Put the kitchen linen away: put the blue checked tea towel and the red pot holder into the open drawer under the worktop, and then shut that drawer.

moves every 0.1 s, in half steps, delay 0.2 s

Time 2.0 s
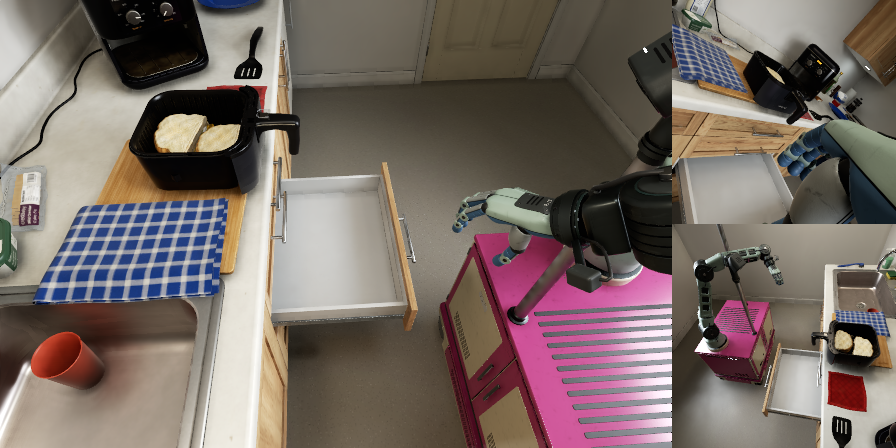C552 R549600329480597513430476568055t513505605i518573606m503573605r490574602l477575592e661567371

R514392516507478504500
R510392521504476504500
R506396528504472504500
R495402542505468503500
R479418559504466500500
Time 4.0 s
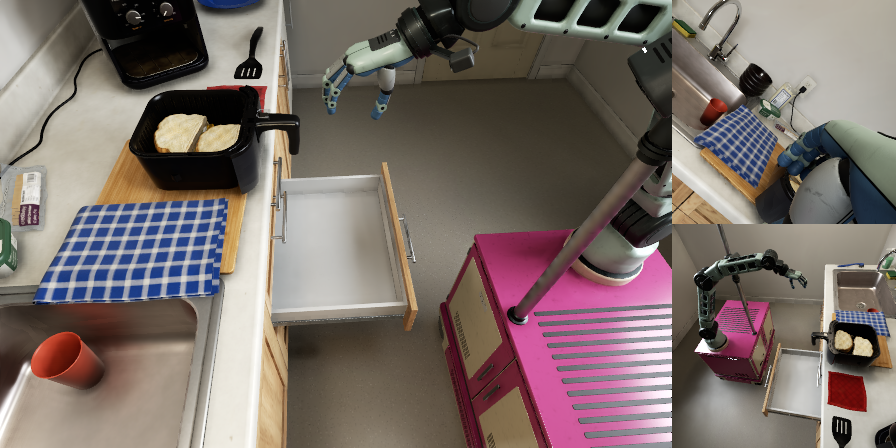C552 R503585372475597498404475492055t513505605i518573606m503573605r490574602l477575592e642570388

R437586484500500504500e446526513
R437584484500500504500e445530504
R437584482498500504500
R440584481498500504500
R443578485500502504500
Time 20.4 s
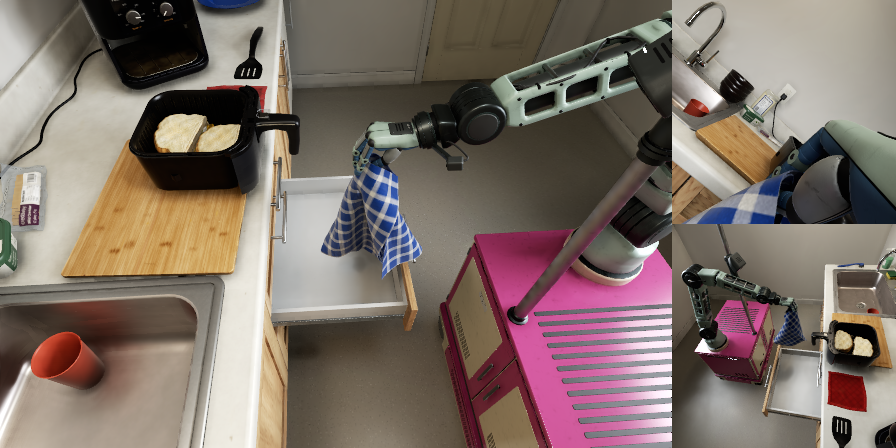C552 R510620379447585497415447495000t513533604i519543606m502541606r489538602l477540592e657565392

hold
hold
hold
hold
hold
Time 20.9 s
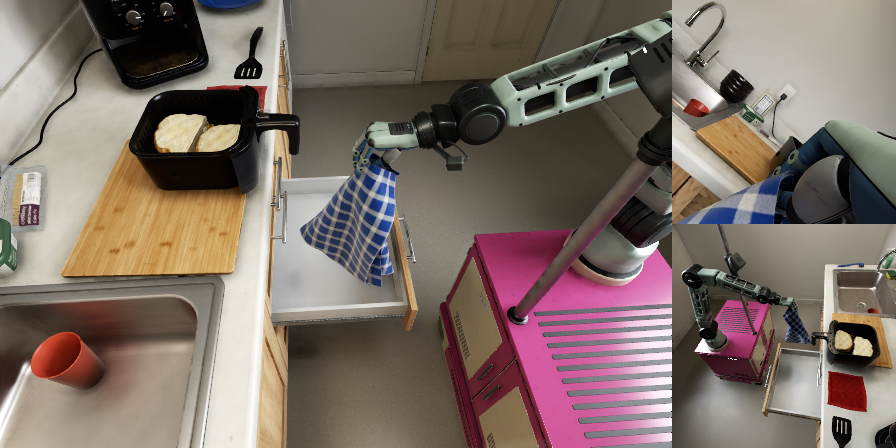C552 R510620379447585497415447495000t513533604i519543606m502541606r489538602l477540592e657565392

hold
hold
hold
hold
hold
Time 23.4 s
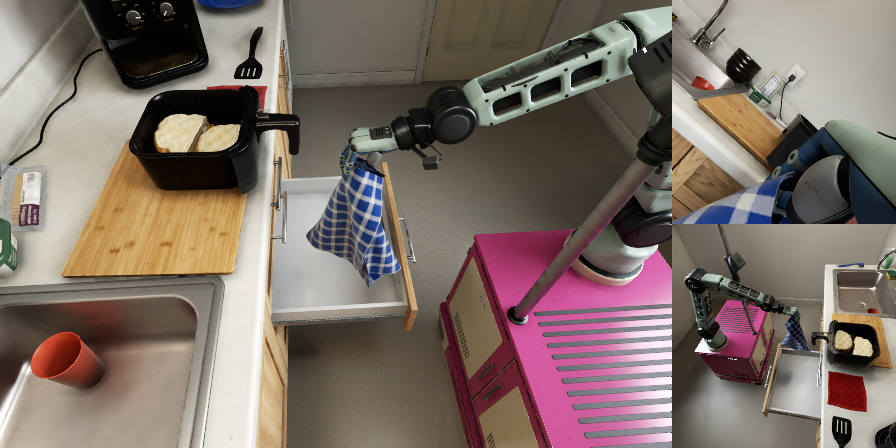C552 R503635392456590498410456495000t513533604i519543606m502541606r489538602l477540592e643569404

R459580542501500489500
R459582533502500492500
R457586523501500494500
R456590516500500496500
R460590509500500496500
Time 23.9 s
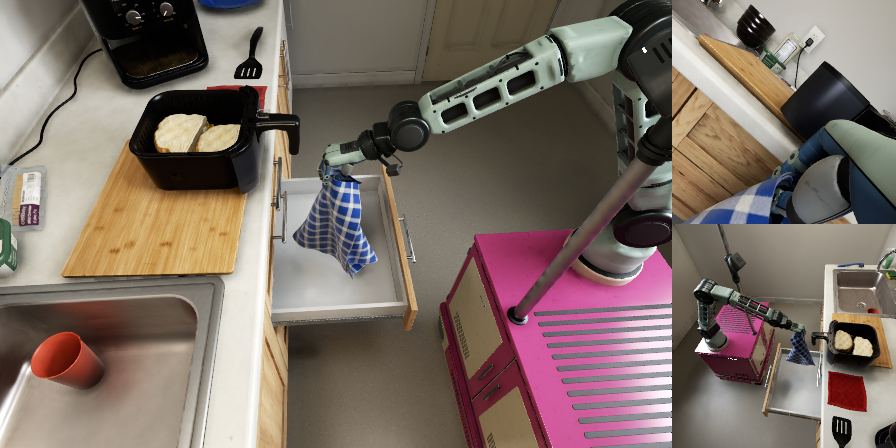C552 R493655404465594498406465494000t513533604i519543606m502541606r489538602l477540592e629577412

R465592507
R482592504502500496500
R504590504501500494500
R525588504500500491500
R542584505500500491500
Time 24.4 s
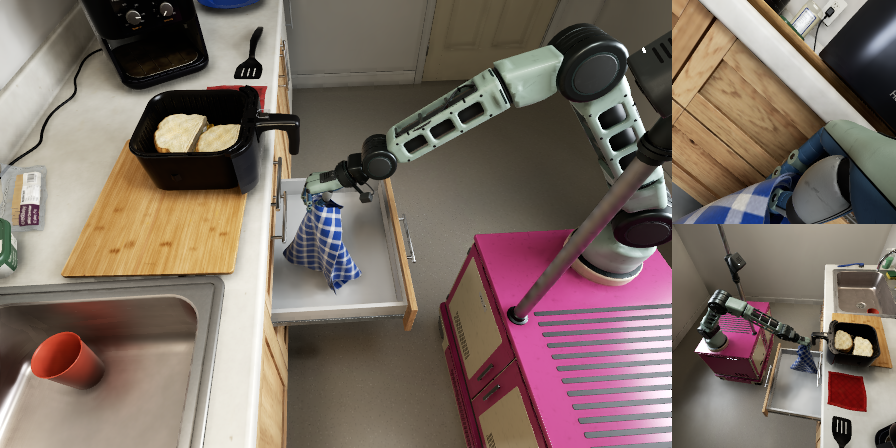C552 R483683407470595498405470494000t513533604i519543606m502541606r489538602l477540592e609591417

R550576503502500492500
R553576502501500489500
R552578499501500489500
R550576503500500491500
R549576500501500489500
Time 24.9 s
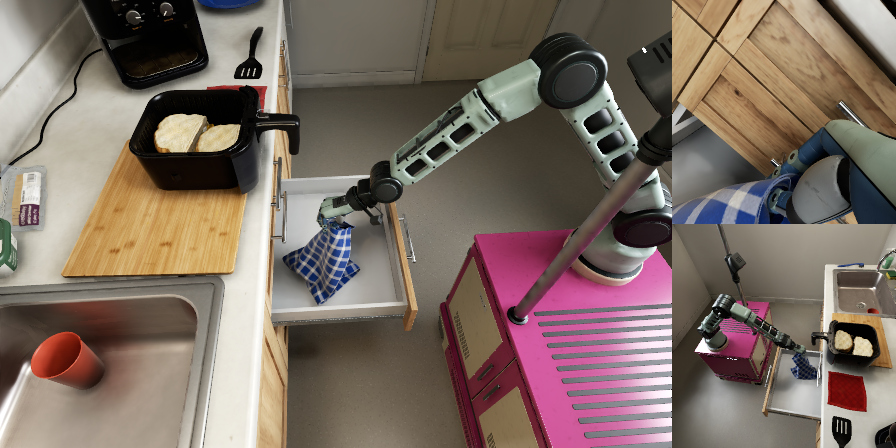C552 R494704408478598499403478494000t513533604i519543606m502541606r489538602l477540592e607594419

R547574501501500489500
R543572499501500489500
R541574503501500489500
R541574503501500489500
R541572503501500489500
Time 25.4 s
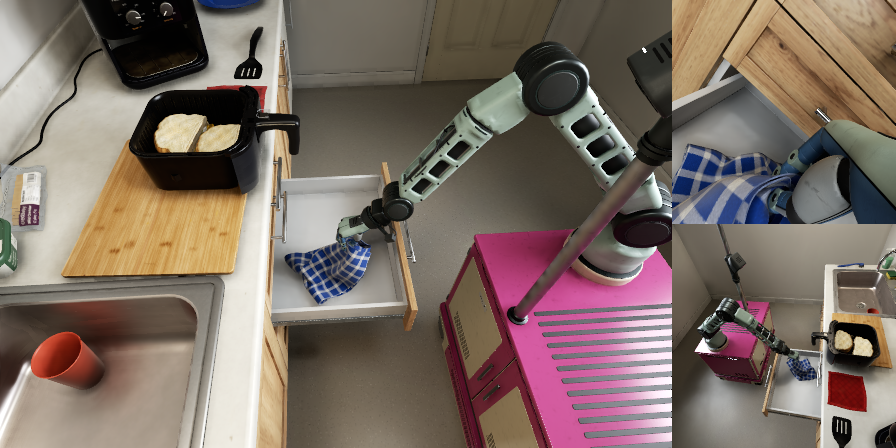C552 R508728409488599499401488494000t513533604i519543606m502541606r489538602l477540592e600601420

R540572500501500489500
R538572501500500491500
R533562501501500494500e475532496
R526544502501500494500
R516526499
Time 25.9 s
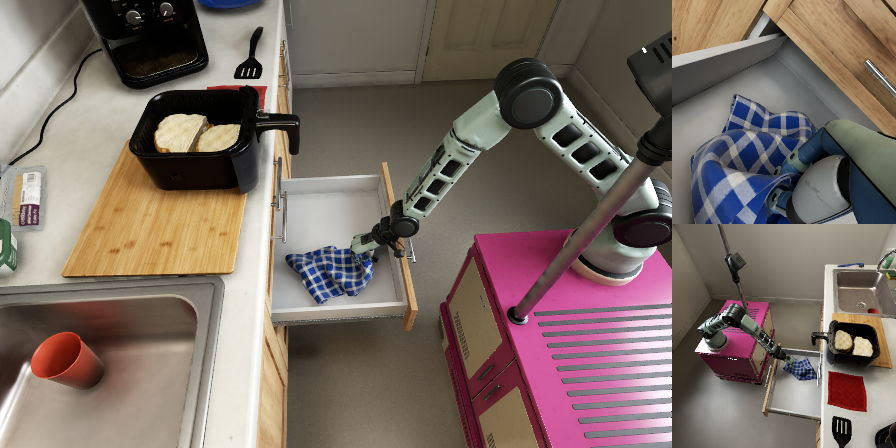C552 R518747409497600499400497494000t513533604i519543606m502541606r489538602l477540592e594608421

hold
hold
hold
hold
hold
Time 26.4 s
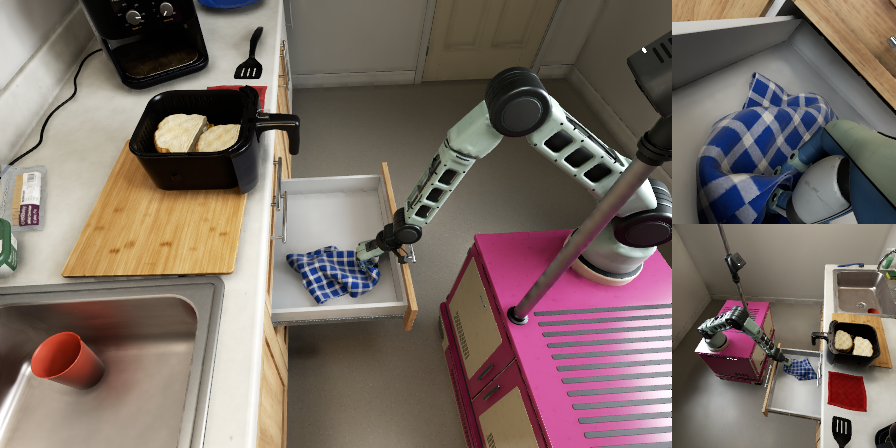C552 R522754410500600500400500494000t513533604i519543606m502541606r489538602l477540592e592612421

hold
Rt504529485i497481491m502493496r499504502l498504501
Rt501503500i499506502m500515503r497523505l495518503
Rt500469502i500530502m500535502r499542503l498541498
Rt500457500i500540499m499543499r499543498l500540494
Rt500459498i499534497m500532497r501528496l504525493
Ri499520496m500517497r502514496
Rt500493498l502506497
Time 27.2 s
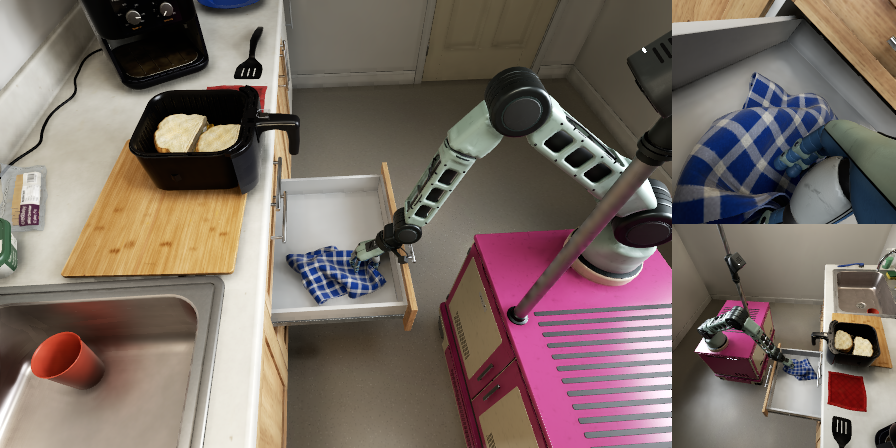C552 R522754410500600500400500494063t513502606i519576608m503579608r487582605l473580590e592612421

hold
Rl501503498
hold
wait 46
R502486501
R502466501501502503500
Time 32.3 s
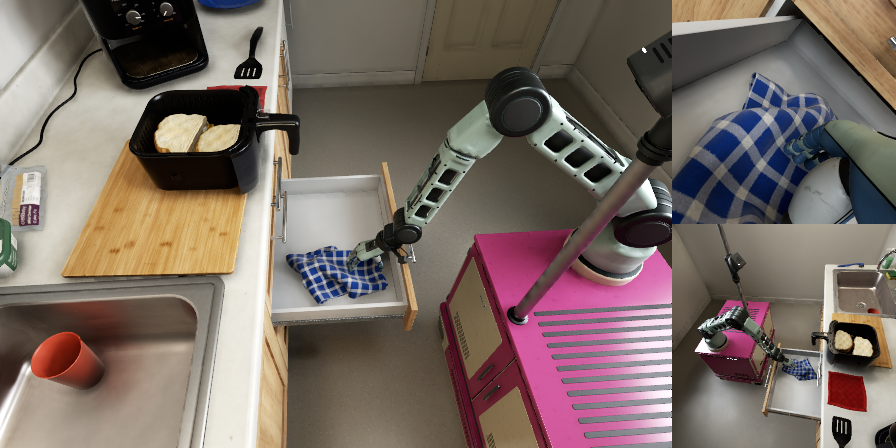C552 R522754410500600500400500494081t513490603i518589604m503589606r489590602l477586587e592612421

R500444500500504504500
R499430502500504504500
R497422510500504504500
R495418515500506504500
R493416519500506504500
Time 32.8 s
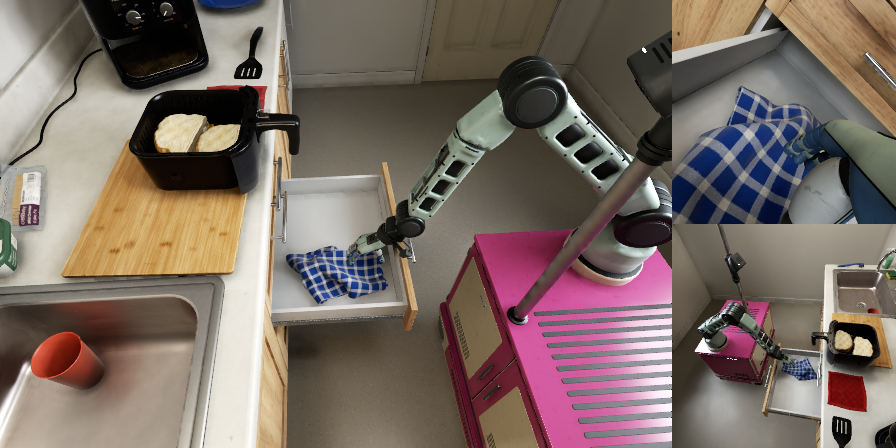C552 R521743410497600500400497496081t513490603i518589604m503589606r489590602l477586587e597604419

R489414526501506507500
R487414536501506507500
R483414543501506507500
R478414549501506507500
R475416555499506506500
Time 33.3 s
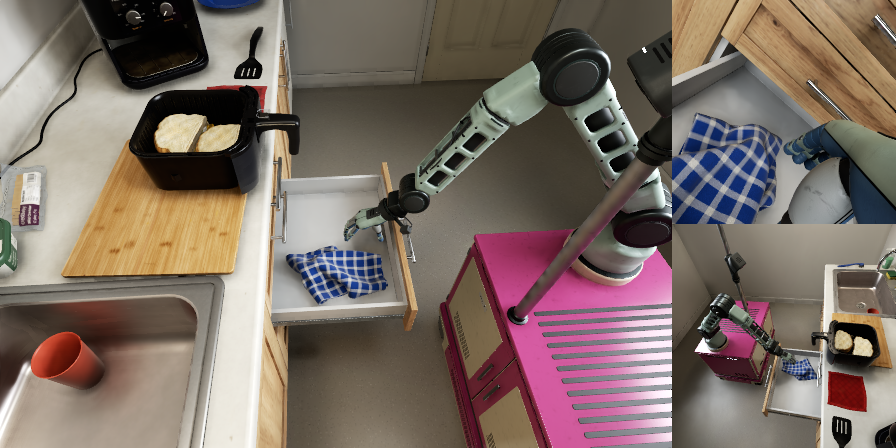C552 R518721417492600500400492502081t513490603i518589604m503589606r489590602l477586587e610591420

R475416559499506506500
R475414559501506507500
R473414558501506507500
R474414556501506507500
R474418556501506507500
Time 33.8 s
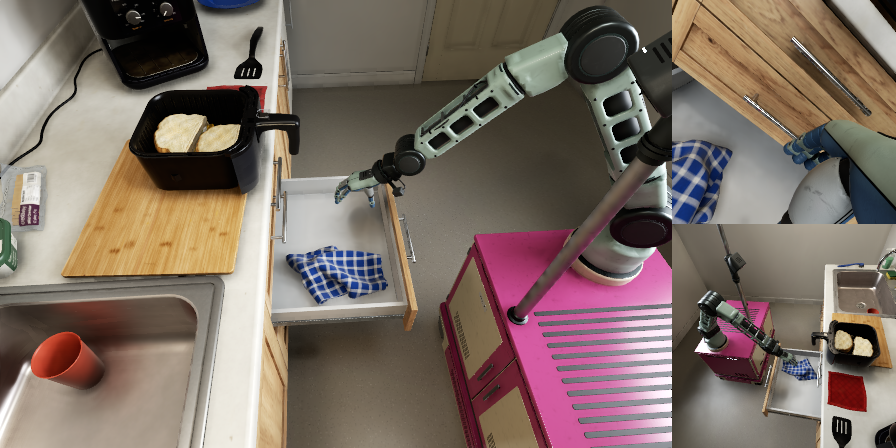C552 R511698432486599501401486507081t513490603i518589604m503589606r489590602l477586587e621584426

R472416555503506508500
R469416558503506508500
R464418554501506507500
R461420552501506507500
R459420551502506510500
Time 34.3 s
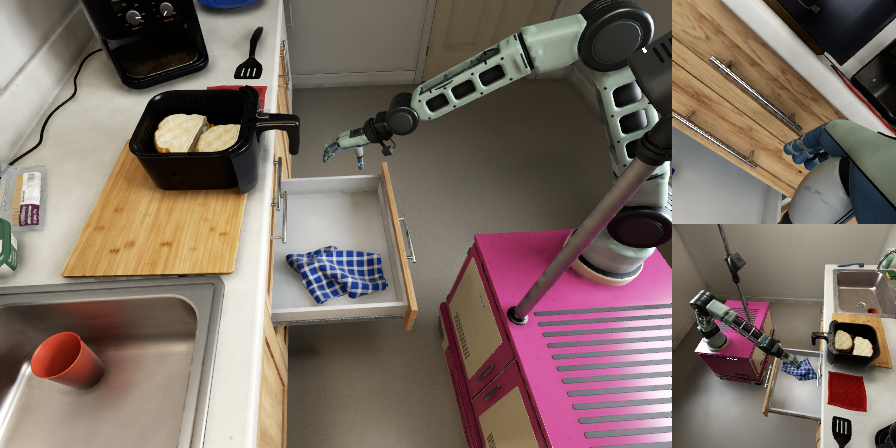C552 R501673450479598503403478513081t513490603i518589604m503589606r489590602l477586587e627581432

R454420551502506510500
R451420549502506510500
R450424546502506510500
R446424545502506510500
R445426542503506508500
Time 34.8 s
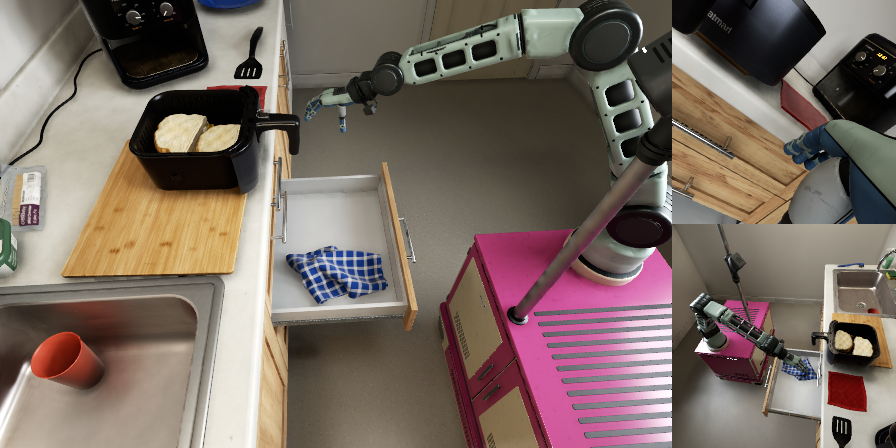C552 R490653463472596505406471518081t513490603i518589604m503589606r489590602l477586587e625584434

R446432540503506508500
R454442533503506508500
R468456524501504507500
R482472513
R495488506
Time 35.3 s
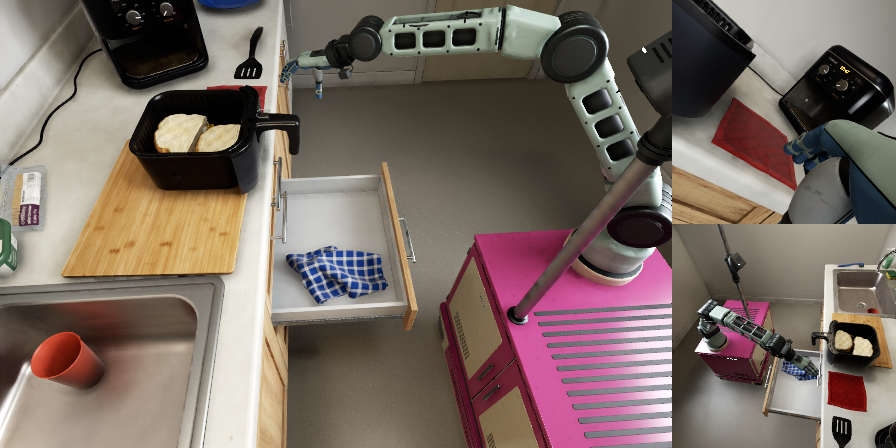C552 R475635475465593509409464523081t513490603i518589604m503589606r489590602l477586587e615592436

hold
hold
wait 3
R504494497
hold
R503496499
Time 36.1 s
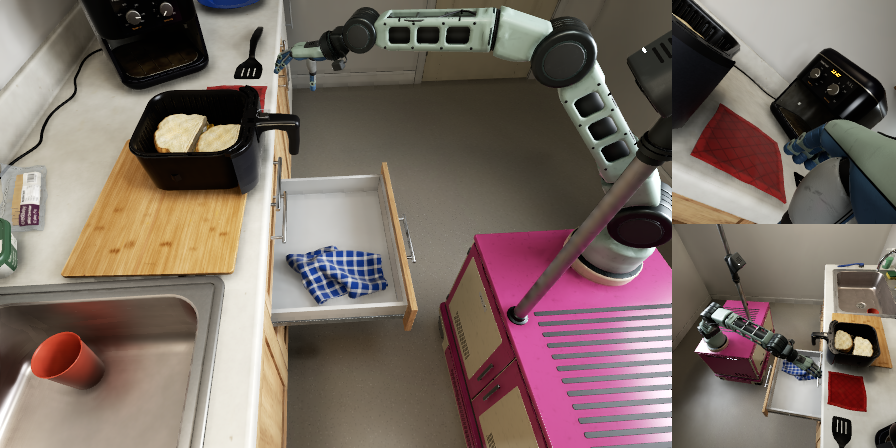C552 R472632477464593509410463523081t513490603i518589604m503589606r489590602l477586587e613594437

hold
hold
R486510497499498502500
R469526496499494502500
R451544495498490504500
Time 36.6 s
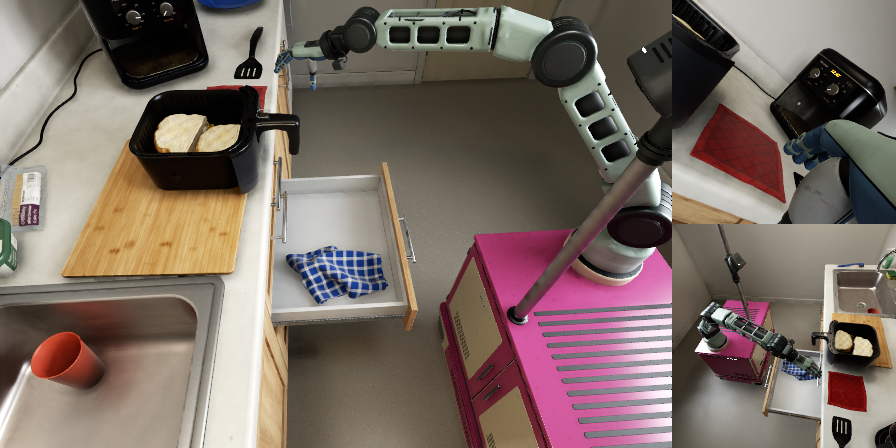C552 R471633477463593508410462523081t513490603i518589604m503589606r489590602l477586587e612595438

R437552495497488505500
R433560495496488504500
R437560493496490503500
R451554495497494501500
R464548495498496499500
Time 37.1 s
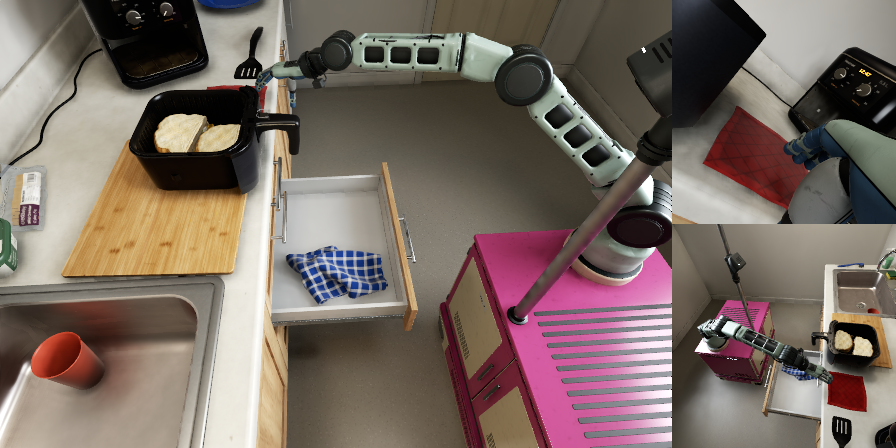C552 R456646476460592502409461516081t513490603i518589604m503589606r489590602l477586587e601610444

R477538497499498497500
R482530496
R491516496
hold
R503500499
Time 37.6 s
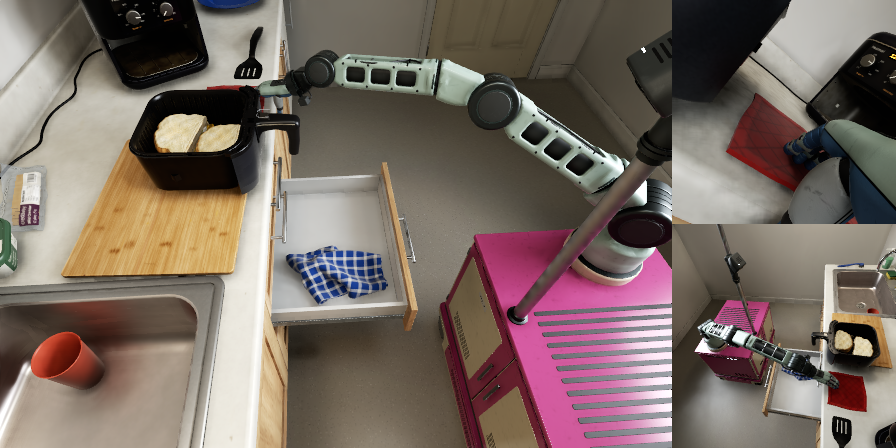C552 R448658475462592500409462514081t513490603i518589604m503591605r489590602l477586587e590628445

hold
R504500500500500500500m501498500
R515506501502498510500
R529510501504498522500
R538512499504498529500
R539516497504498529500m500496501
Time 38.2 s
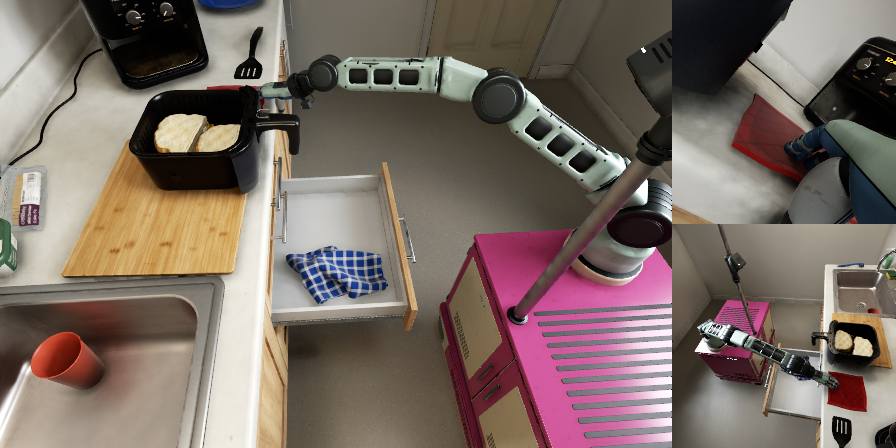C552 R449659476456590501411456513081t513490603i518590604m504592605r489590602l477586587e593625447

R538516499505496530500
R539516497505496530500
R538514499504496529500i500498501m499495501
R533510496504498527500i500497501m499494501
R522498500504500524500m499493501r501498501
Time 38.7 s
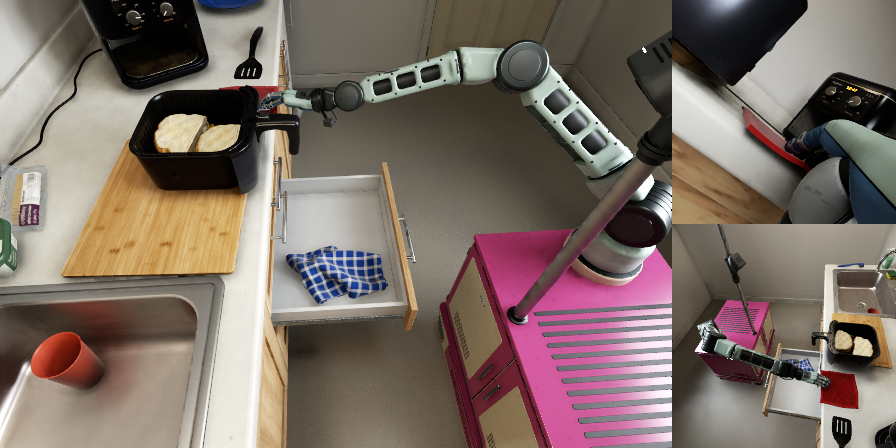C552 R458662475433574504426433508081t513490603i518591603m504592605r489591602l477586587e609619466

R511488496504500520500i500496501
R504488497i500498501m500496501r500499500
R502492496501500503500i500501500m500501500
Rm501503500r500501500
Rm501504500r500501500
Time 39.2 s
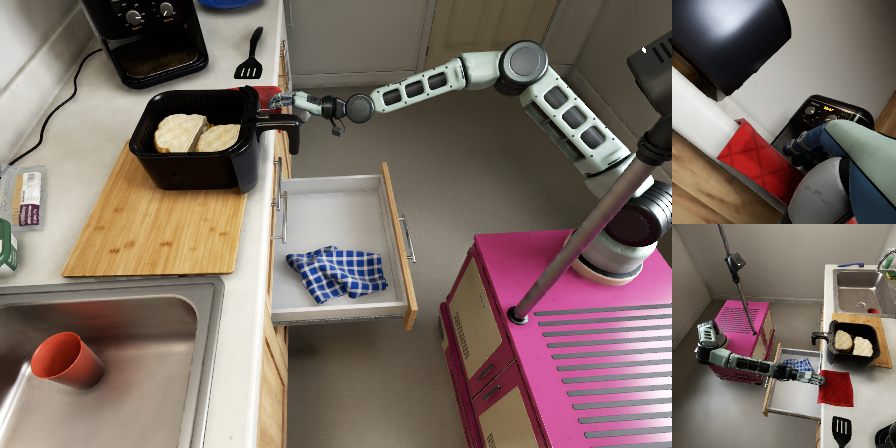C552 R461661476421562506439421506081t513490603i518588605m503586606r490589602l477586587e615627479

hold
R501496498
Rt500504501i500498501m500499500r500498500l500498501
R495494497500500504500t500509501i500495501m500495499r500495500l500496502
R487492500502502510500l500496502
R481492502504502511500t500506500i500495500m500496499r500496500l500495502
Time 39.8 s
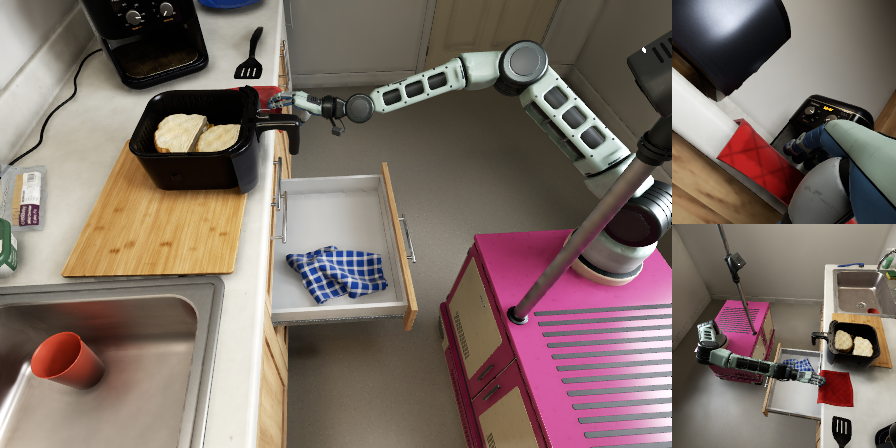C552 R461661476421561506439421506081t513492604i518588605m504589606r490589602l477585588e615627479

R479488501503502513500t500505500i500495500m500495500r500496500l500495502
R481488502503502513500t500506500i500495500m500494500r500496500l500494502
R483490503503500513500t500506500i500495500m500494500r500496500l499495501e485542508
R488490501500500509500t500506500i500495500m500494500r500496500l499496500e489532508
R497492501t500506500i500495500m500494500r500496500l499499499
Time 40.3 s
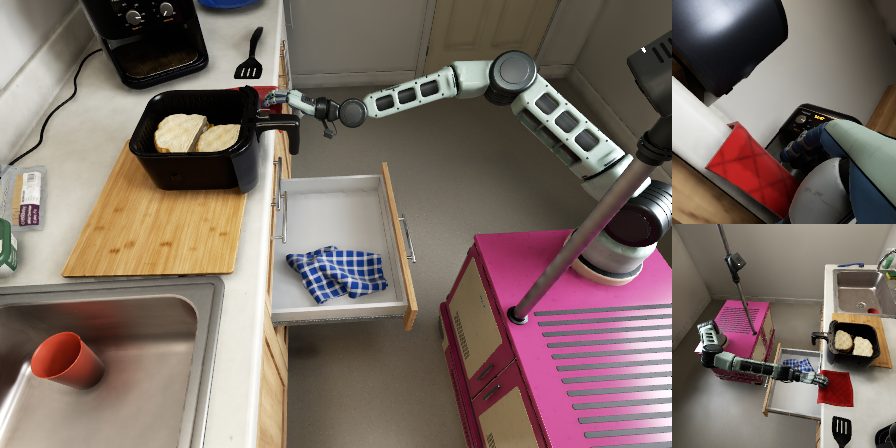C552 R455659477415553508448415505064t513503604i518579605m504580605r490582602l478573592e611634479

R504488497t500505500i500495500m500495500r500496500l500502498
R505490498502500501500t500505500i500495500m500495500r500496500l500503498
R507490499t500504500i500495500m499495500r500495500l499503498
R507492499t500504500i500495500m499495500r500495500l499504498
R505490498t500504500i500495500m500495500r500495500l499507498
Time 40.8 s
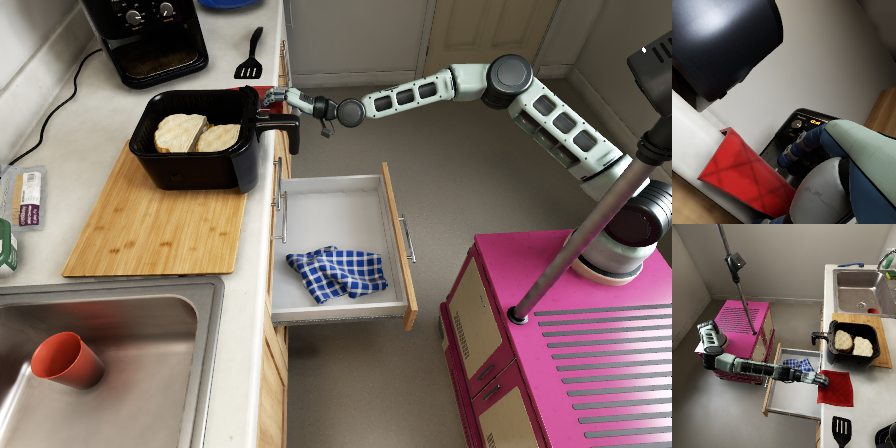C552 R455657477414550508450413505048t513511604i517571605m504572605r490575602l478568593e611637480

R505490498t500504500i500495500m500495500r500495500
R505490498i500495500m500495500r500495500
R505490498t500503500i500495500m500496500r500495500
R505490498t500503500i500495500m500496500r500495500l499504499
R505490498t500503500i500495500m500496500r500495500
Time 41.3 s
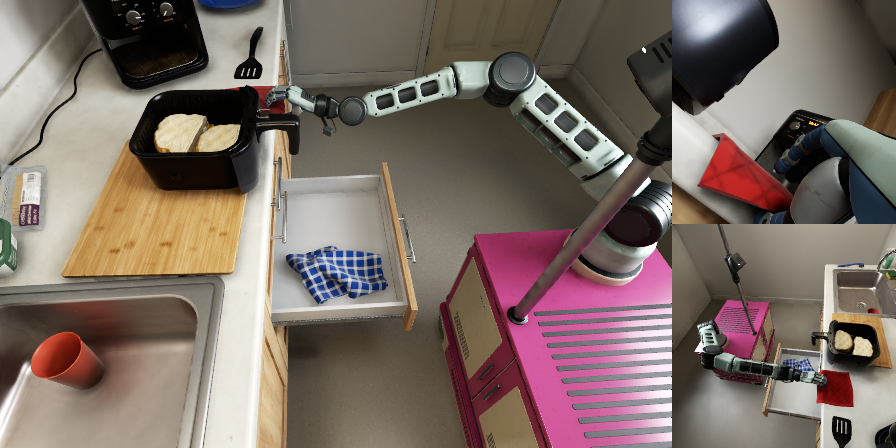C552 R456655477414550508450413505034t513516604i517562605m503563605r490567602l478572593e612635480

R505490498t500503500i500495500m500496500r500495500
R505492498t500503500i500495500m500496500r500495500
R505494498t500503500i500495500m500496500r500495500
R505494498t500503500i500494500m500496500r500495500
R505494498t500504500i500494500m500496500r500495500
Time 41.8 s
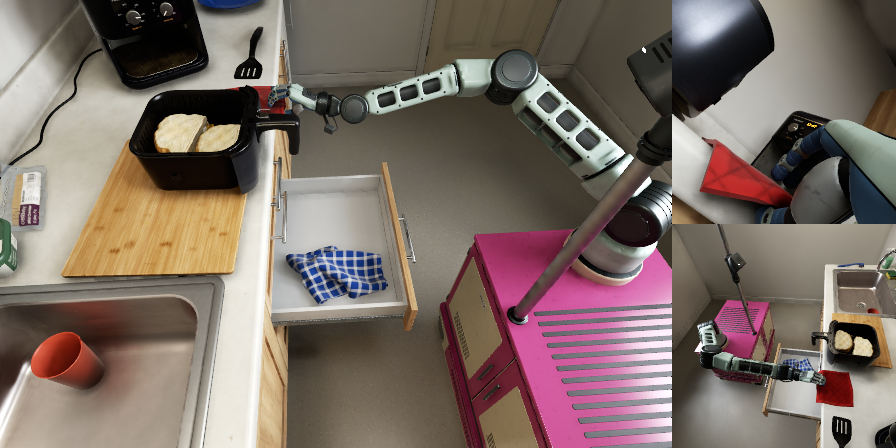C552 R457654477414550508450413505024t513520604i517555605m503558605r490560602l477575592e613634480

R505494498i500494500m500496500r500495500
R506494496t500504500i500494500m500496500r500495500
R506494496i500494500m500496500r500495500
Rt500504500i500494499m500496500r500494500
R503496499t499504500i500493498m500496500r500494500
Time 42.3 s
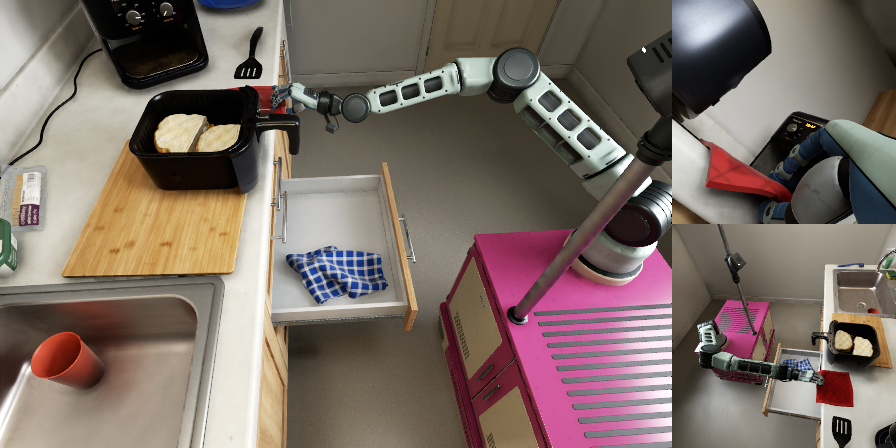C552 R458653477414550508450413505011t513525604i517546606m503552605r490552602l477575592e614633481

Rt499504500m500495500r500494500
Rt500505500m500495500r500494500
Rt500506500i500496499m500495500r500494500
Rt500507499m500495500r500494499
R508490497500500496500t500508499m500495500
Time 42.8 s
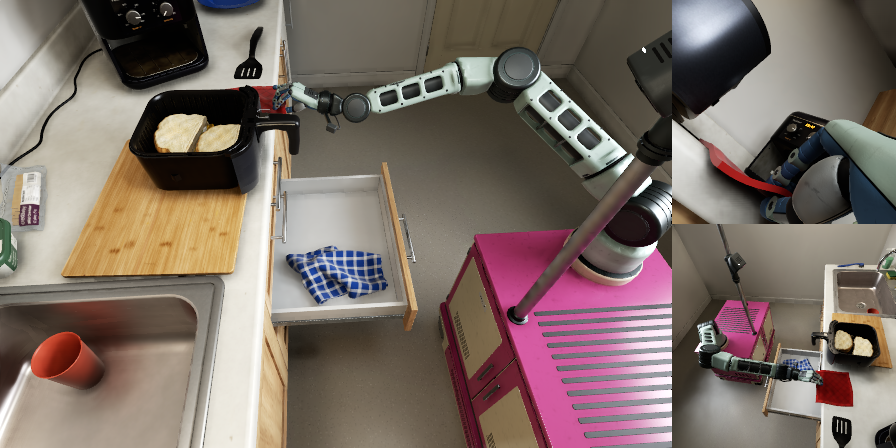C552 R458653477414550508450413505002t513528605i518542606m503544605r490542603l477575592e614633481

R517482497498500490500t500506499i499497499
R531470496497498483500t502521492i498489495m501495497l500499500
R543466495499498475500t504535483i497481491m501492495
R554466491499500470500t506541475i497477487m501489493l500498501
R564470485497502470500l500498501
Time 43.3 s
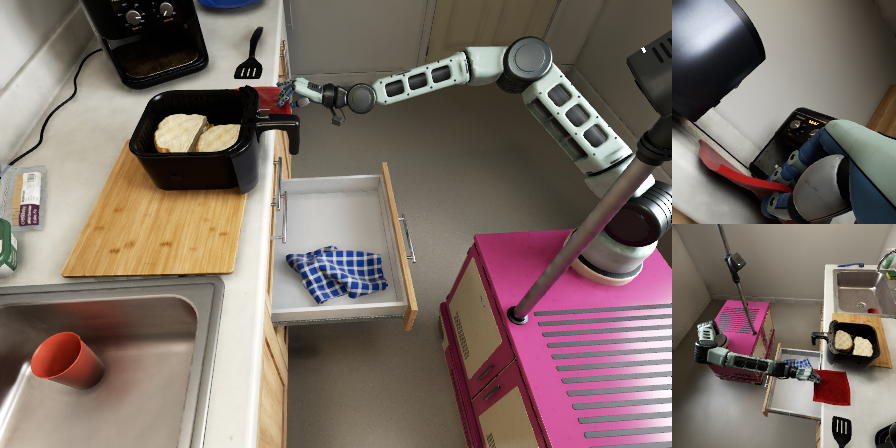C552 R463650477419558507442419505000t512530606i518542606m503541606r490538602l477574592e617625479

R570476486496502471500t507540476
R572482485497502474500l501500500
R560492488497504479500
R544494488499504484500l500501500
R527496491500502491500
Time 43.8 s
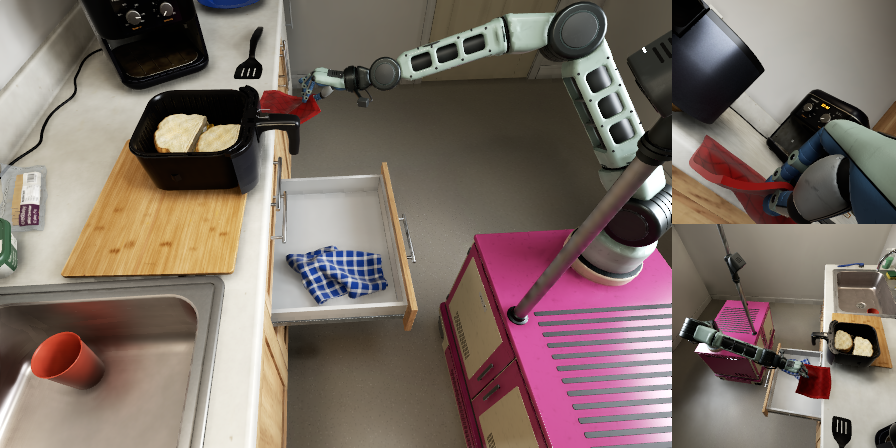C552 R481645474437577506423436508000t512531605i518542605m504542606r490538602l477573592e630598465

R511496496500500496500
hold
hold
hold
hold
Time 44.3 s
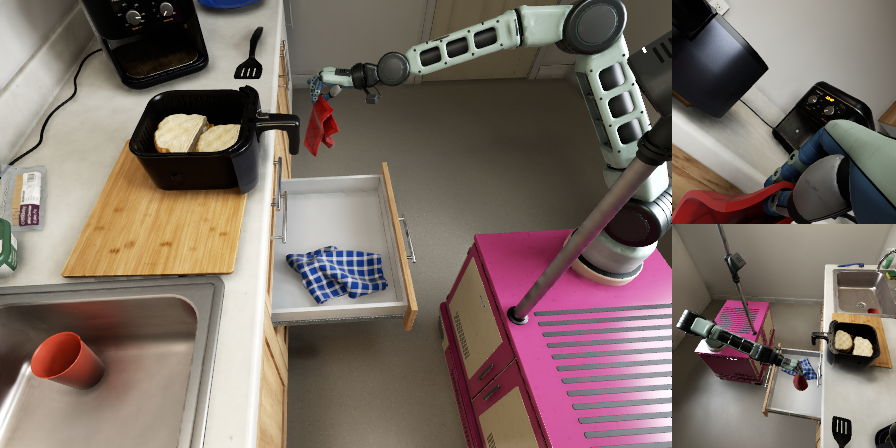C552 R485645473442581507420441509000t512531605i518542605m504542606r490538602l477574592e633591459

R502498496
R500498496
hold
hold
hold
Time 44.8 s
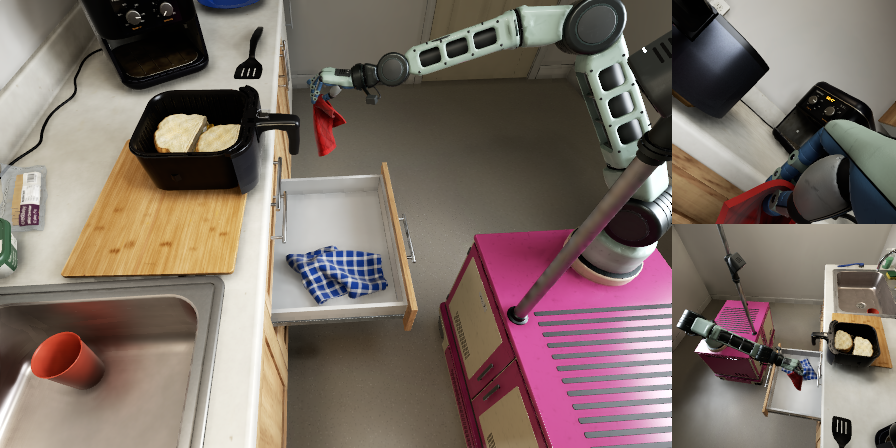C552 R485645472442581507420441509000t512531605i518542605m504542606r490538602l477574592e633591459

R502520496499500497500
R500544496499500493500
R496566496499502488500
R496580494498502486500
R496592494497502483500
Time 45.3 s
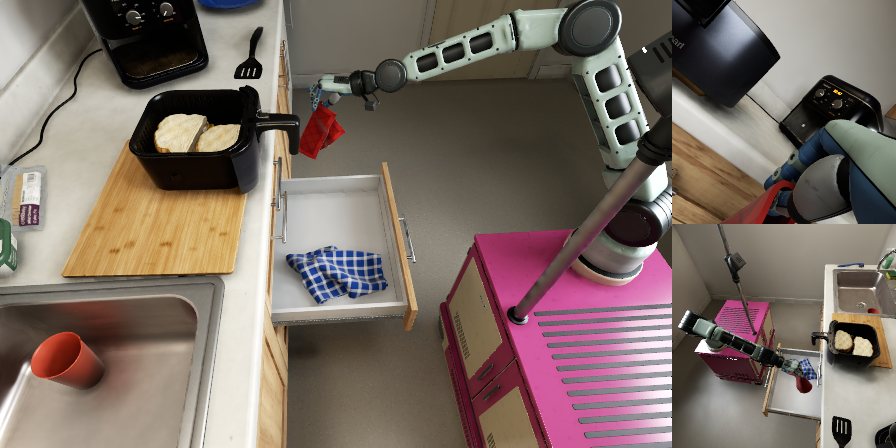C552 R485652472445583506417444510000t512531605i518542605m504542606r490538602l477574592e631592459

R496598494497502483500
R495600493498500481500
R496598494498500481500
R496598494499502484500
R496598494499502484500
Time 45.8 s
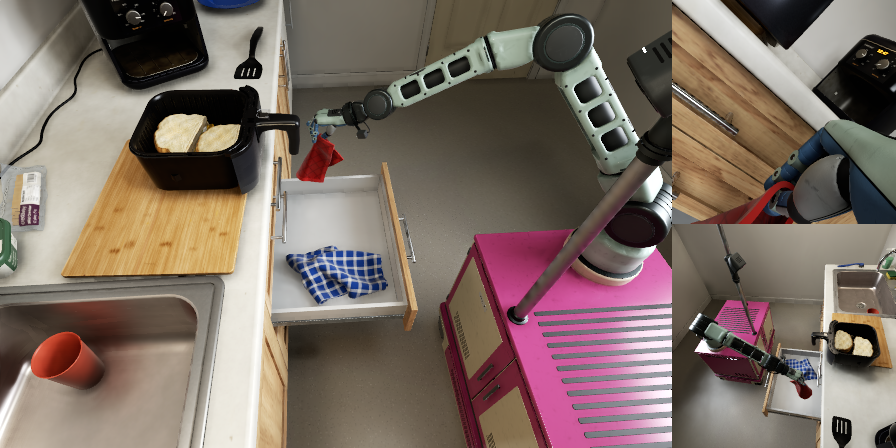C552 R484679471459591505409459512000t512531605i518542605m504542606r490538602l477574592e621598456

R496596494497502483500
R498598495497502483500
R503596495497502483500
R512592495499500484500
R522586496499500484500
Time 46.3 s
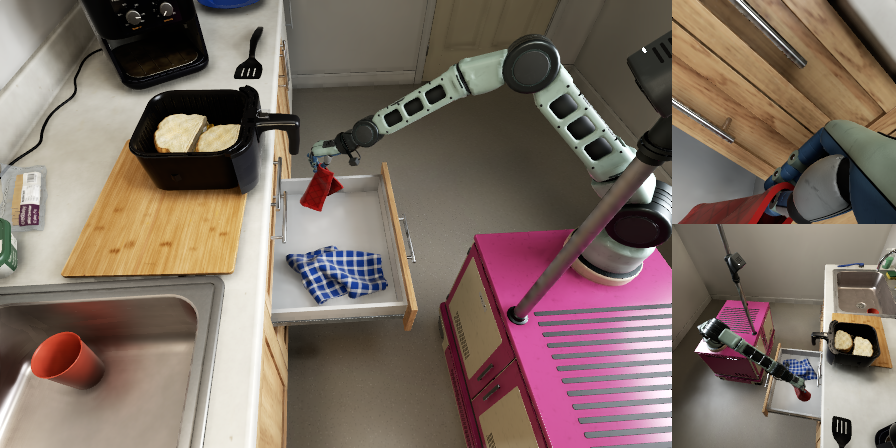C552 R483707469474597503404474514000t512531605i518542605m504542606r490538602l477574592e608609453

R530582497498502486500
R537572498499502488500
R543566499500500491500
R547558499500500491500
R549556500497500492500
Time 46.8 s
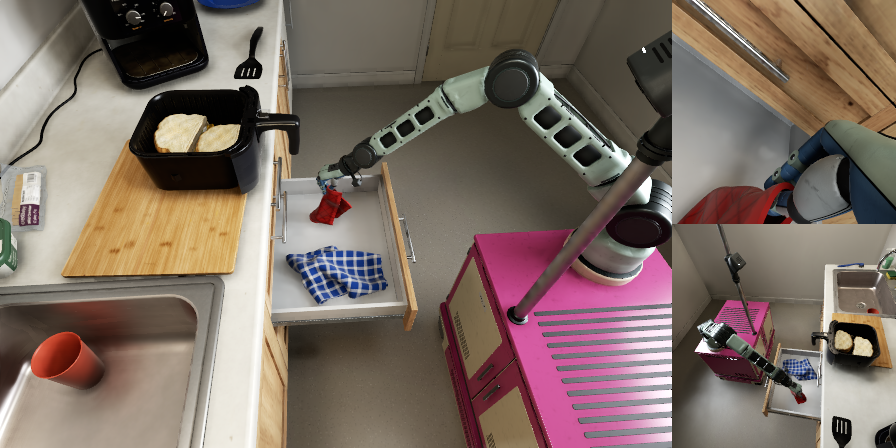C552 R491731469487599502402487515000t512531605i518542605m504542606r490538602l477574592e600617452

R552556499497500492500
R553556502500500491500
R549554500500500491500
R549554500499500493500
R541542498499500493500
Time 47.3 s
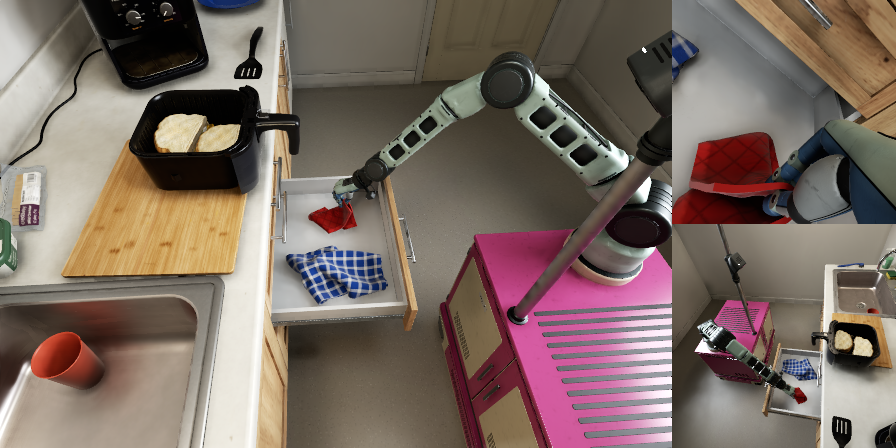C552 R506749469496600501401496515000t512531605i518541605m504542606r490538602l477574592e601622458

R530530499498500495500
R516514499
hold
hold
hold
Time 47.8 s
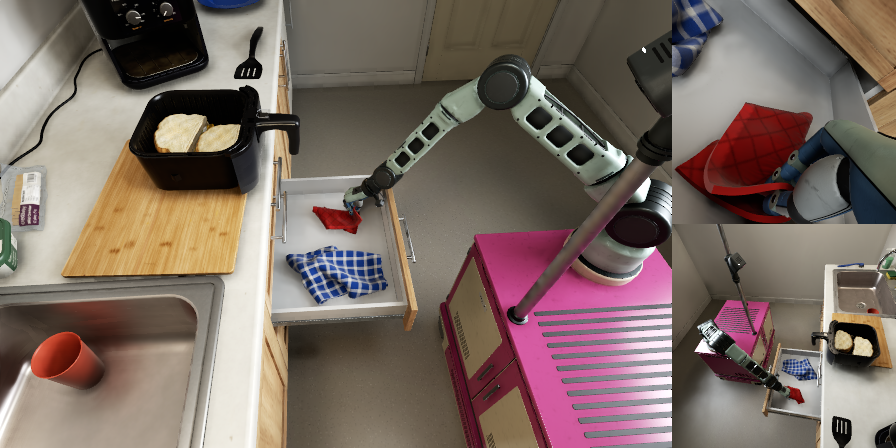C552 R513756469500600500401500515000t512531605i518541605m504542606r490538602l477574592e601625461

hold
hold
R502498501
hold
hold
R500496500
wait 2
Rt506535481i497482491m500492496r499504502l500501500
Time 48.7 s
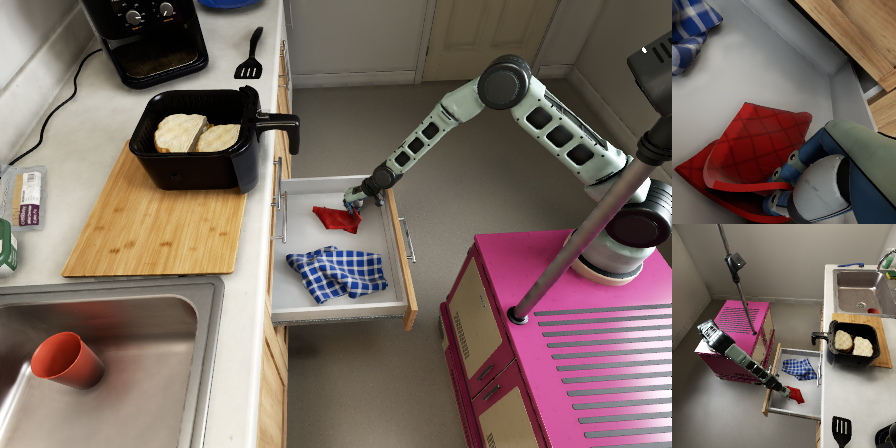C552 R513756469500600500401500515000t512531605i518541605m504542606r490538602l477574592e601625461

Rt502511497i500505501m499512502r497519505l500506498
Rt501474502i501535503m499532503r496540503l499510496
Rt501457498i501544499m500542500r500545498l499512494
Rt501456497i499537497r502532496
Rt500476495i498520495m501517497r502512498l501505497
Rt500492498i499509497m501509498r501506498
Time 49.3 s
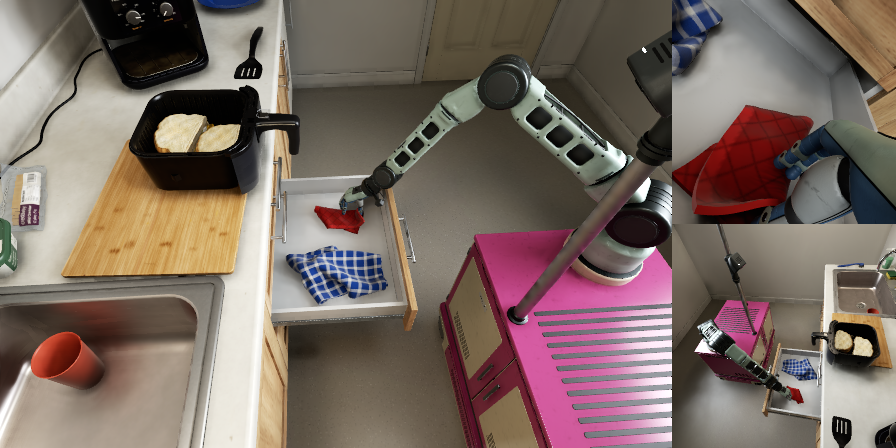C552 R513756469500600500401500515060t513504607i519576608m503577608r487580605l475584588e601625461

Rr501503499
hold
Rm500501500
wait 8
R503486499502498501500
R505466498501496503500
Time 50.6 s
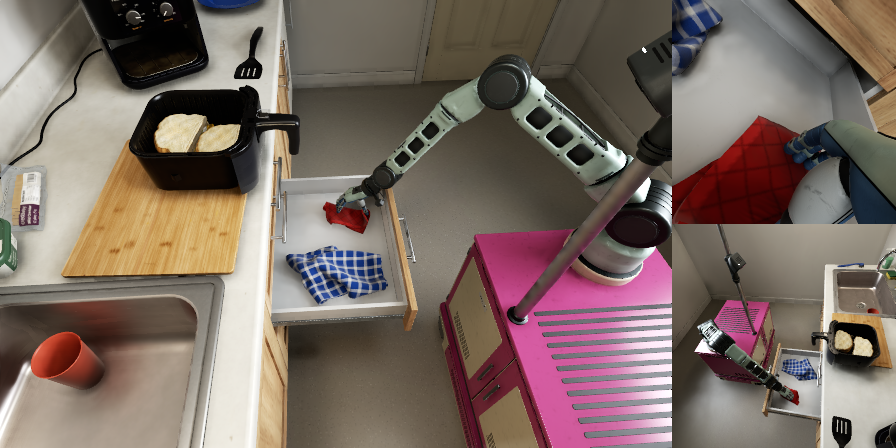C552 R513756469500600500401500515081t513489603i518590604m504590605r490590602l477586587e601625461

R509446500500494504500
R512432499502494505500
R513426497501494507500
R514424498501492507500
R525424504500494509500
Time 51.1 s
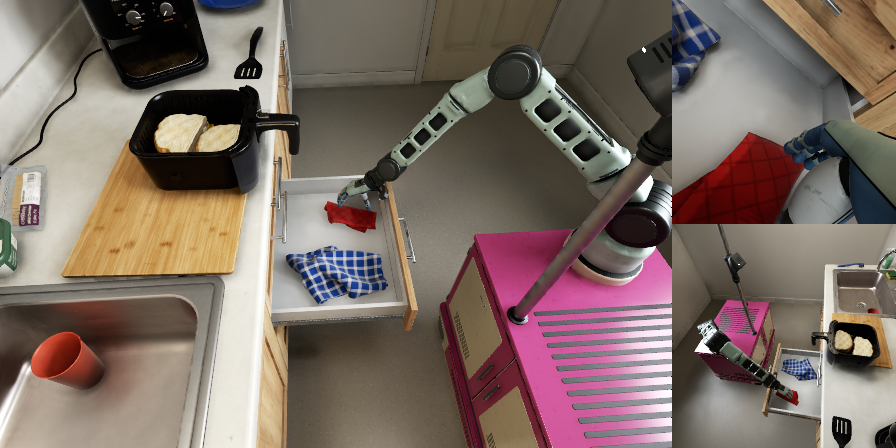C552 R514746470497600501401497511081t513489603i518590604m504590605r490590602l477586587e607618462

R542428501501496512500
R563436505502498514500e589458542
R584448506502502519500
R598460509501506521500
R604466507501506521500
